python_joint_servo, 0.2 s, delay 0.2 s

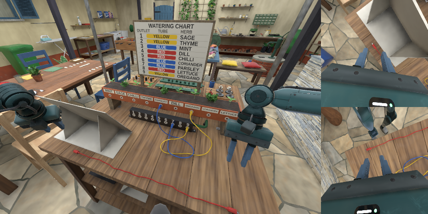R joints 108 60 -113 112 117 -87 -106, 347 -244 209, -36 16 -92, 45 89 -2, 30. L joints 110 75 -116 104 -105 69 -126, 492 436 208, 35 16 -92, 37 -93 -2, 39. Torso joints 485. Base. Head 0 35. Camera 117 0 579, 82 0 -58, 0 -100 0
right.servo_j([1.876, 1.048, -1.977, 1.954, 2.043, -1.512, -1.847])
right.gripper.move(0.030)
left.servo_j([1.927, 1.306, -2.021, 1.810, -1.836, 1.209, -2.206])
left.gripper.move(0.039)
torso.move(0.485)
base.move(0.000, 0.000, 0.000)
head.move(-0.002, 0.618)

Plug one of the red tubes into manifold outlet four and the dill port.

right.servo_j([1.785, 0.971, -1.981, 1.989, 1.946, -1.579, -2.145])
left.servo_j([1.847, 1.280, -2.046, 1.812, -1.945, 1.126, -2.059])
